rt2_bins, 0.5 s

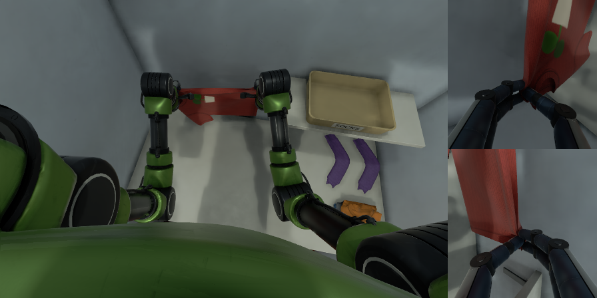R 645 -24 333, 79 18 -58, 57 12 81, 0, tips 0 -7 145, 12 3 146, -12 6 147. L 575 298 334, 80 17 -58, -57 -12 -81, 0, tips 0 8 144, 12 -4 146, -12 -3 146. Base. Camera 93 12 967, 39 7 -92, 19 -98 0

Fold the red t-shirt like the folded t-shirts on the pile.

0 89 119 99 126 133 129 255 128 128 128 128 128 128 128 128 128 89 119 99 127 131 128 255 128 128 128 128 128 128 128 128 128 128 128 128
